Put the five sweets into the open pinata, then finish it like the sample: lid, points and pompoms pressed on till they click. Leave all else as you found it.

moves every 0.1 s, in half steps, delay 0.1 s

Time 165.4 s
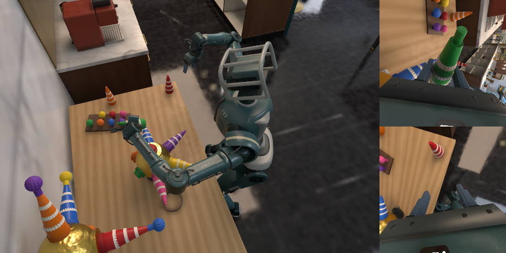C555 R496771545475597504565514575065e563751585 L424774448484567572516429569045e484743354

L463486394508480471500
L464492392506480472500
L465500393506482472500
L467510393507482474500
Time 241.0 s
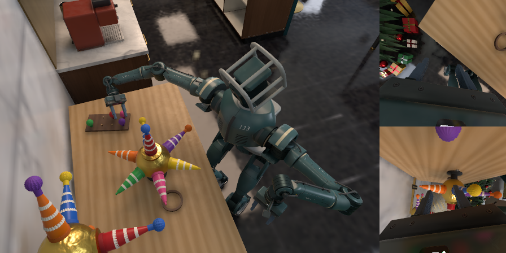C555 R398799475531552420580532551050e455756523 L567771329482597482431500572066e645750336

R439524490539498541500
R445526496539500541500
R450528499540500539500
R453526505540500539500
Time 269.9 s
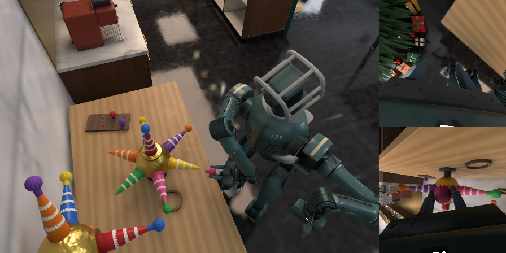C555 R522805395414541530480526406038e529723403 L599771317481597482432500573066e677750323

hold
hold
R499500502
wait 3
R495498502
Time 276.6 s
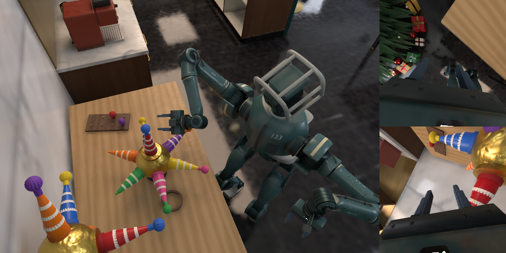C555 R459755438412538528505566425050e497705489 L599771317481597482432500573066e677750323

R452502558550474489500e485594592
R458506559548474488500e492608592
R463510559546474487500e501620585
R465514558545474489500e510628577
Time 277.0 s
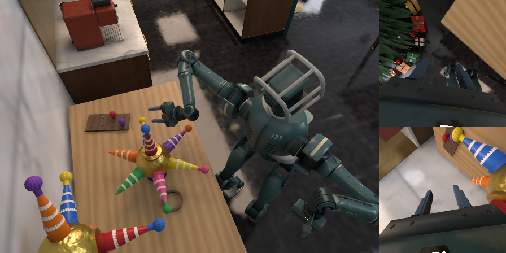C555 R449756450410537525522586454050e494724508 L599771317481597482432500573066e677750323

R471520557543476489500e518636570
R478524556541476488500
R481526558541474488500e544636549
R485530560543472489500e561624547
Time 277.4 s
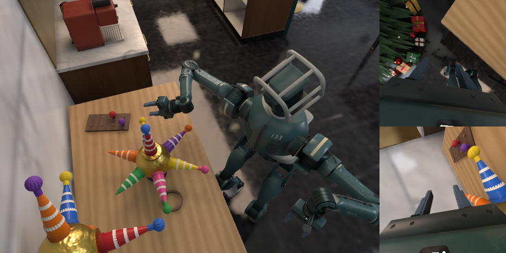C555 R443760461409538520535592486050e498751523 L599771317481597482432500573066e677750323

R489538565544472490500e574600544
R495540566544470490500e588580544
R500544566545468489500e598562545
R504544566544466490500
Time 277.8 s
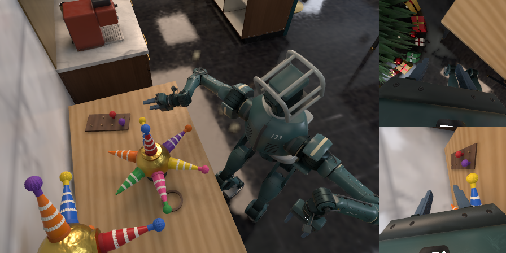C555 R441768474409539512541588522050e512773532 L599771317481597482432500573066e677750323

R509548562543464492500
R513548560542464494500
R514546553540466495500e603518521
R512538544530472496500e584508514
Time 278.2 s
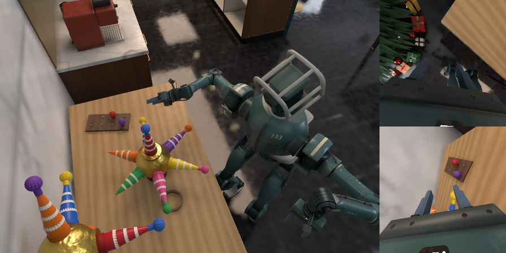C555 R443777487409542502535574557050e535782540 L599771317481597482432500573066e677750323

R511526529520480497500e557500509
R507514516513488498500e531496506
hold
hold
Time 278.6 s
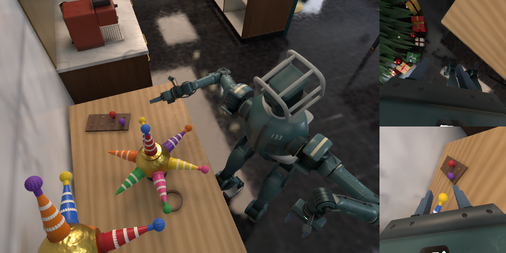C555 R445782492410543496528565571050e548783542 L599771317481597482432500573066e677750323

hold
B500499501
B498496504
B496492509
B493488514
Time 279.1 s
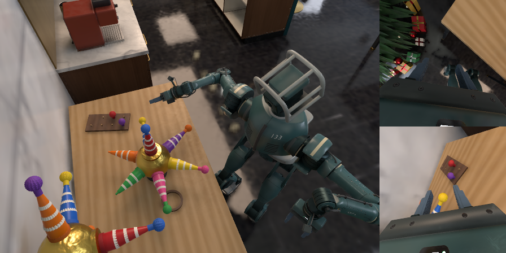C555 R444782492410544496528565571050e547783542 L599771317481597482431500573066e677750324

B490484519
B488480523
B487476527
B485473531
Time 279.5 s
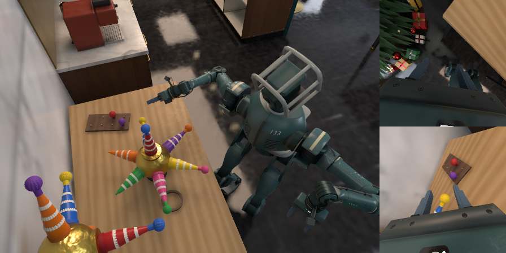C555 R440782491410543491524565572050e540783546 L604771324482597481428500569066e681750335

B483470535
B482467538
B481464541
B480462543
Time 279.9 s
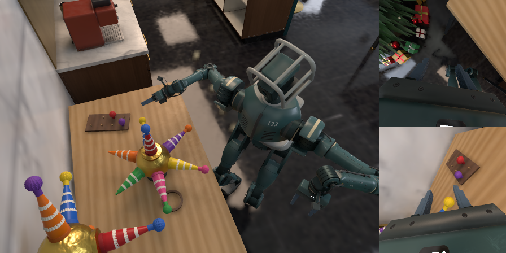C555 R432782488412543482517565574050e526783553 L611771338484597480421500562066e687750356

B478461545
B478460546
B478459547
B478459548
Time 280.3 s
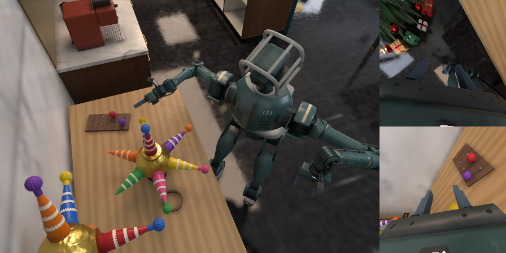C555 R423782484414544473509565576050e507783560 L617771355487597478415500552066e692750385

B478459548
B478459547
B479460545
B479462543
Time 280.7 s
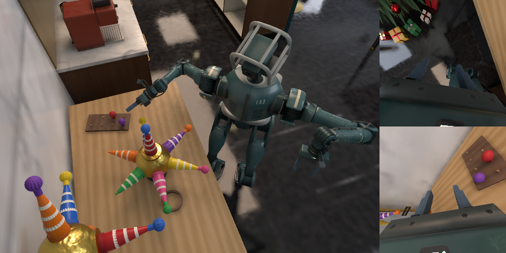C555 R412782477419544460497565576050e486783564 L624771379490597476408500539066e693750417

B480465541
R500500500 B481467539
B483469536
B485472532
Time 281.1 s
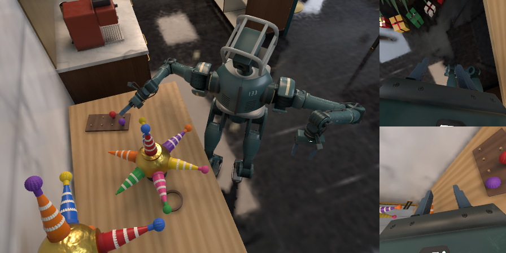C555 R404782470425543450488565575050e466783566 L626771399493597475404500527066e690750444

B487476528
B489479524
B490483520
B492487515
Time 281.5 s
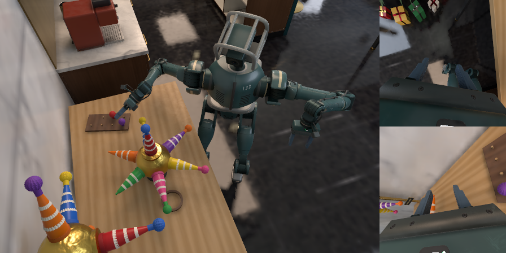C555 R398782465429544444482565574050e453783565 L626771413495597474402500519066e686750463

B495492510
B498496505
hold
hold
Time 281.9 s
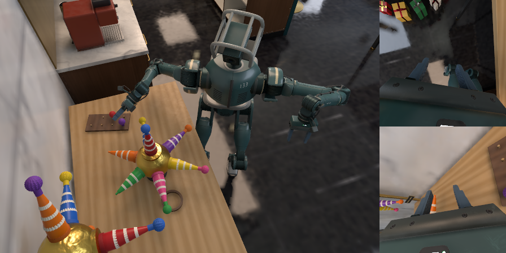C555 R396782463431544442479565573050e448783565 L625771418496597474401500516066e684750470

hold
hold
R498508510505494502500
R496518521509486507500
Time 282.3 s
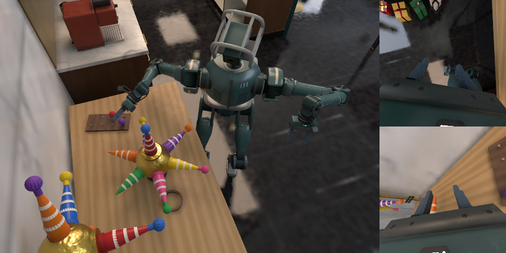C555 R396782463431544442479565573050e448783565 L625771418496597474401500516066e684750470

R492534538519474514500
R491546550523466518500
R491546554524464520500
R494540553519466520500e538396547
